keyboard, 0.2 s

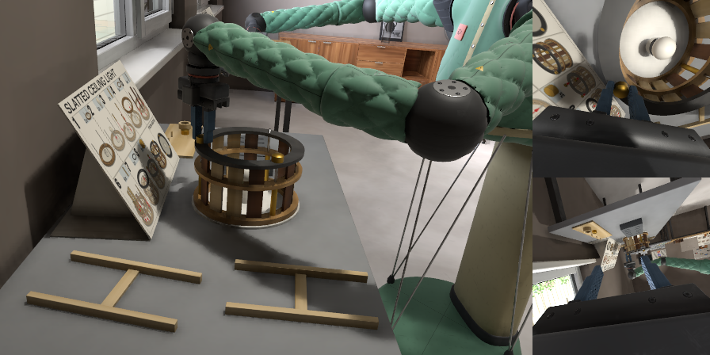R -42 286 1740, -8 42 -90, 100 -1 -9, 66. L -113 339 963, 1 100 0, 77 -1 -64, 25. Camera 1259, 3 41 91, 100 -8 0

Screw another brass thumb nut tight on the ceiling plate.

L> w1 e24 x25
